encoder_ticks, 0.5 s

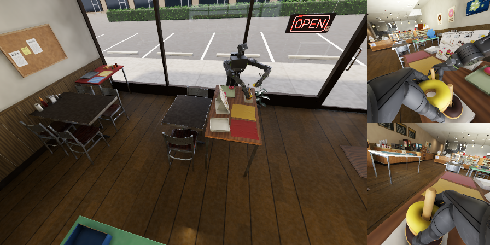R joints 87 6 -117 51 68 -22 90, 720 36 82, 13 52 -85, 99 -15 6, 71, tips 13 -3 105, 18 81 106, 3 81 106, -10 77 102, -23 79 90. L joints 73 49 -68 86 100 -52 15, 603 149 197, -16 -51 -84, -92 39 -6, 74, tips 12 2 106, 18 -85 106, 3 -85 106, -10 -81 102, -24 -90 84. Torso joints 694. Base. Camera 2729 -892 1401, -75 -4 -67, 1 100 -6
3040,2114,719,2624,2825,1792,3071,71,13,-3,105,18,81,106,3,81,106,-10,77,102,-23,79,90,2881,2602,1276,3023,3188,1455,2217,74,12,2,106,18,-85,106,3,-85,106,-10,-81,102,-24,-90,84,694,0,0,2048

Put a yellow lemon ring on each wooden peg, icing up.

3038,2113,719,2621,2824,1793,3071,81,12,-14,102,18,92,103,3,92,104,-10,90,101,-24,89,85,2881,2602,1276,3022,3188,1455,2216,60,12,-5,107,17,-81,107,3,-82,106,-10,-81,102,-24,-90,84,694,0,0,2048
